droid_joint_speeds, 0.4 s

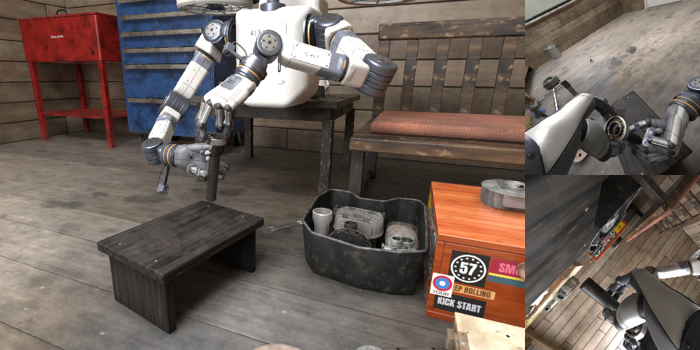R joints 24 27 -45 67 -45 60 -24, 448 15 273, 67 75 0, -74 66 -8, 20, tips 15 30 124, 24 65 125, 6 65 125, -10 43 56, -22 42 51. L joints 55 39 -60 111 50 -69 49, 458 33 368, -9 -23 -97, -95 32 1, 44, tips 15 -16 124, 24 -75 125, 6 -75 125, -10 -43 56, -22 -42 51. Torso joints 17. Camera 1115 432 497, -88 -38 -28, -40 92 0

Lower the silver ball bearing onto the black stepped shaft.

[0.00, 0.00, 0.00, 0.00, 0.00, 0.00, 0.00, 0.95, 0.000, 0.000, 0.000, 0.000, 0.000, 0.000, 0.000, 0.000, 0.000, 0.000, 0.000, 0.000, 0.000, 0.000, 0.000, -0.03, 0.01, -0.01, 0.01, -0.02, 0.02, 0.00, 0.69, 0.000, 0.000, 0.000, 0.000, 0.000, 0.000, 0.000, 0.000, 0.000, 0.000, 0.000, 0.000, 0.000, 0.000, 0.000, 0.000]
